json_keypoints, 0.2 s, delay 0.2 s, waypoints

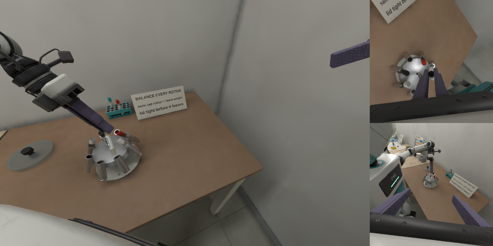R 369 -179 415, -4 87 -48, 100 0 -8, 128. L 350 333 188, 12 -44 -89, -9 -90 43, 15. Base. Camera 150 21 473, 70 18 -69, 25 -97 0
{"right": {"points": [374.0, -283.8, 472.8, 295.8, -178.6, 421.1, 443.2, -179.1, 408.6]}, "left": {"points": [336.5, 385.8, 295.1, 348.9, 317.4, 195.8, 352.0, 348.7, 180.7]}, "base": [0.0, 0.0, 0.000]}

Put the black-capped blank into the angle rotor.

{"left": {"points": [332.7, 380.3, 284.7, 347.0, 315.3, 183.8, 349.2, 341.8, 171.3]}, "base": [0.1, 0.0, 0.000]}
